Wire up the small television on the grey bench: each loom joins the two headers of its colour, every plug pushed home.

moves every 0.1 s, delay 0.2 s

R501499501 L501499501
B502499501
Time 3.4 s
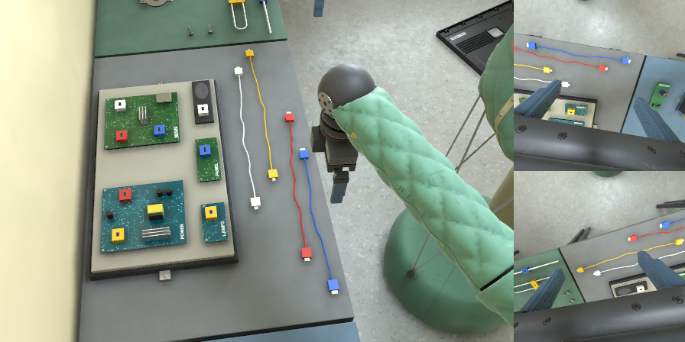C555 R535711527500600500507500400110e580674643 L536711399500600500507500400110e616674303

B508498505
B516497509
R499500500 B523495512
L498500500 B527494514
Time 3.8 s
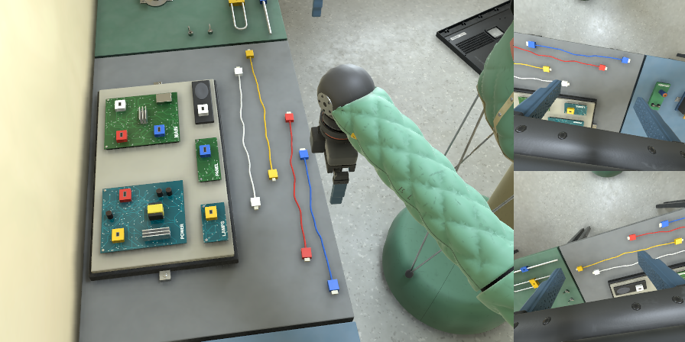C555 R531710525500600500508500400110e574674642 L534710398500600500508500400110e614674303

B528494515
B526495514
B521496512
B515497508
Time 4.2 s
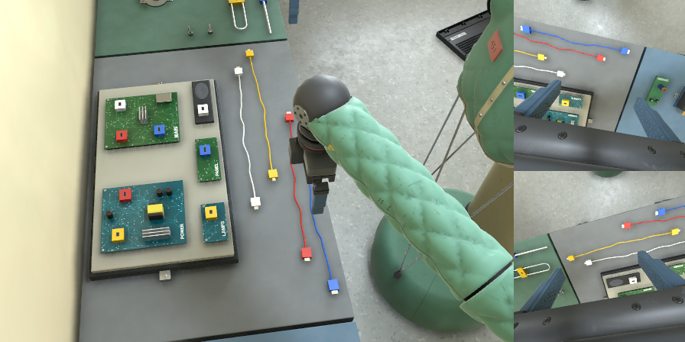C555 R516711520501600500513500401110e556674639 L525711393501600500513500401110e611674301

B508498504
hold
hold
hold
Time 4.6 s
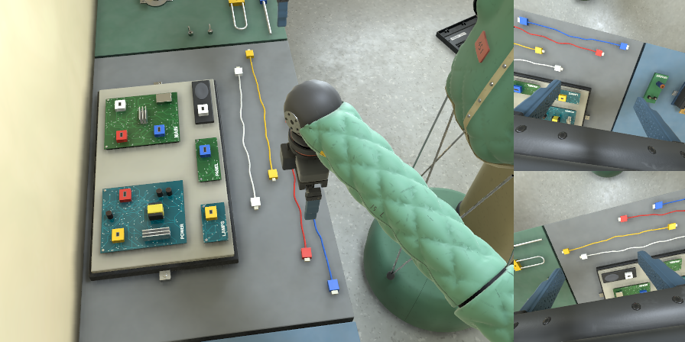C555 R512711518500600500514500401110e550674638 L523710391500600500514500401110e610674300

hold
R508502483494502495460 L501507498497506497460
R518503465488505490460 L505515496495513494460
R526502450484508485460e481511483 L506518495494516493460
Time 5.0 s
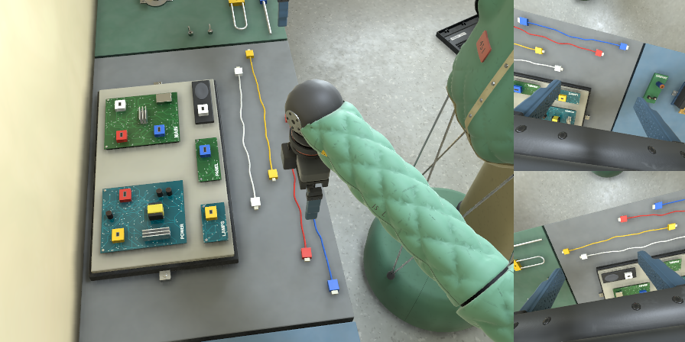C555 R514711515503600497513496401110e548674636 L523712390502600498511498401110e609674301

R531499440481512481460e479513481 L506517494493516492460
R533494437480514478460e478517479 L507519493492518491460
R531489440481516476500e479518480 L507523492491521490472e483501509
R528485443484517475500e481518480 L507526492490523489500e483490510
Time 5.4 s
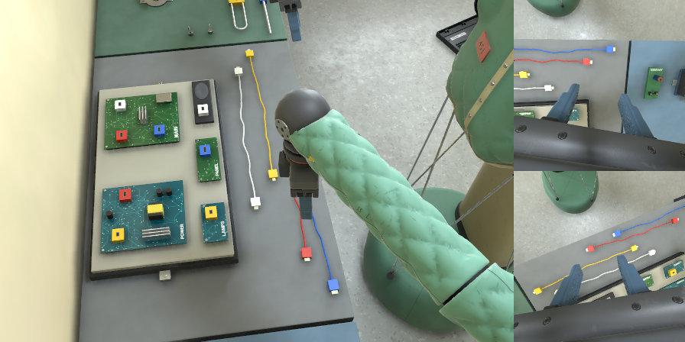C555 R526711491526592470492471405032e540679629 L526720387513598487484489402039e604676302

R524482445485518474500e481518480 L507526492490524489500e484476514
R518480448487520474500e483517481 L507526491490525489500e484469517
R514479451489521473500e484517482 L507526491489525488500e480480517
R508479456491520474500e486515483 L506525491489524488500e478483518
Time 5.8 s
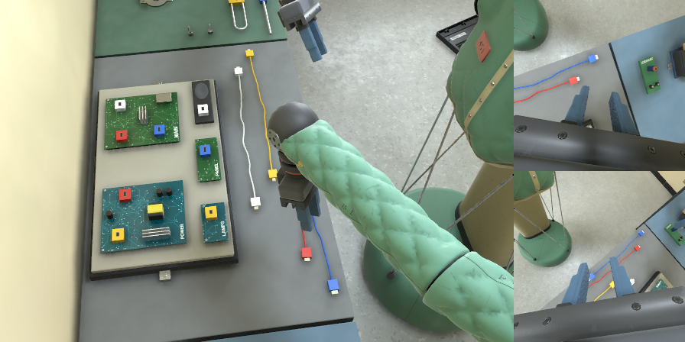C555 R536706470544572446460462417032e535683623 L528731384520593469452482414032e601671305

R502480457492521474500e487513483 L505526491490524488500e478488517
R497481460494521474500e488509484 L504525491490524489500e479497514
R494484462496522473500 L505526492490525489500e478505513
R489488465497522474500 L504524492490524489500e480506511
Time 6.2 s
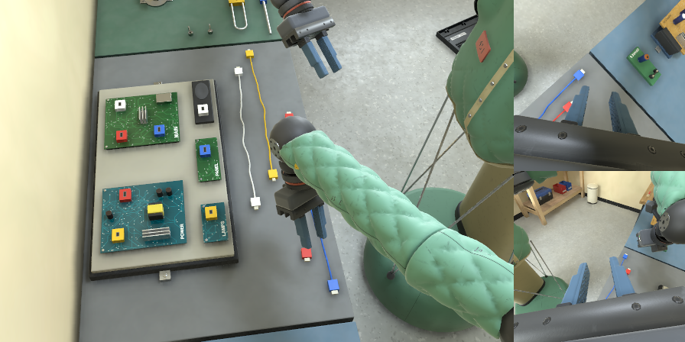C555 R538697448547544423421481441032e528688614 L530745379520581445418483445032e592662312

R484490468498522474500 L503522493491522490500e481505512
R480494471499523474500 L503519494492519491500
R478498473500523474500 L503516495493516493500
R476503477501523475500 L503514496494514494500
